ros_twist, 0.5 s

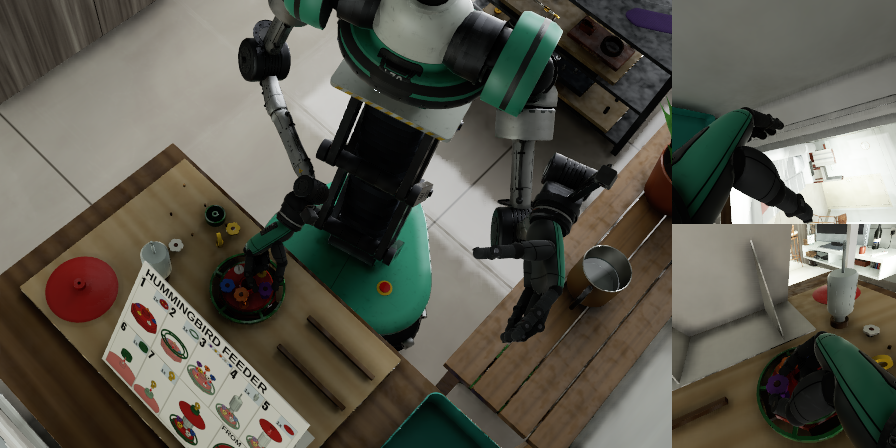R 470 -58 86, 61 42 -67, 58 -82 1, 14, tips 15 27 124, 16 67 125, 6 45 62, -10 42 56, -22 42 51. L 530 322 673, 83 -55 10, -55 -78 31, 96, tips 15 12 123, 21 -106 124, 4 -106 125, -13 -107 122, -28 -104 102. Base. Camera 1011 224 1628, -43 -13 -89, -47 88 10

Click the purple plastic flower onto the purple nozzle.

right_twist: {linear: {x: -0.001, y: -0.001, z: -0.018}, angular: {x: 0.03, y: -0.02, z: 0.00}}
right_gripper: {position: 0.000}
right_thumb: {thumb_x: 0.002, thumb_y: 0.002, thumb_z: 0.000}
right_index: {index_x: 0.000, index_y: 0.000, index_z: 0.000}
right_middle: {middle_x: 0.000, middle_y: 0.000, middle_z: 0.000}
right_ring: {ring_x: 0.000, ring_y: 0.000, ring_z: 0.000}
right_little: {little_x: 0.000, little_y: 0.000, little_z: 0.000}
left_twist: {linear: {x: 0.000, y: 0.000, z: 0.000}, angular: {x: 0.00, y: 0.00, z: 0.00}}
left_gripper: {position: 0.096}
left_thumb: {thumb_x: 0.000, thumb_y: 0.000, thumb_z: 0.000}
left_index: {index_x: 0.000, index_y: 0.000, index_z: 0.000}
left_middle: {middle_x: 0.000, middle_y: 0.000, middle_z: 0.000}
left_ring: {ring_x: 0.000, ring_y: 0.000, ring_z: 0.000}
left_little: {little_x: 0.000, little_y: 0.000, little_z: 0.000}
cmd_vel: {linear: {x: 0.000, y: 0.000}, angular: {z: 0.000}}
